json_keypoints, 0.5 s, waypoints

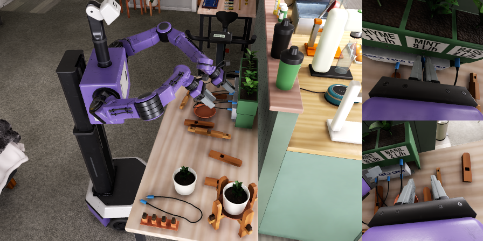R 564 -118 167, 71 -15 -68, -21 -98 0, 42. L 689 34 127, 72 -15 -68, -21 -98 -1, 11. Base. Camera 385 -1240 1086, 2 73 -68, 100 -3 -1
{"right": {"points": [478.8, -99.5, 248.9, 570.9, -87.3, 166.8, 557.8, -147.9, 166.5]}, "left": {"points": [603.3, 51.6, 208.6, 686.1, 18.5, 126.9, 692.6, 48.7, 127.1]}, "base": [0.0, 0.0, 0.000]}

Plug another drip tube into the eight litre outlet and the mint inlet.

{"right": {"points": [478.2, -100.2, 248.8, 570.2, -88.4, 166.5, 556.9, -149.0, 166.4]}, "left": {"points": [605.0, 51.7, 208.2, 689.0, 23.6, 126.6, 693.3, 43.5, 126.8]}, "base": [0.1, 0.0, 0.000]}
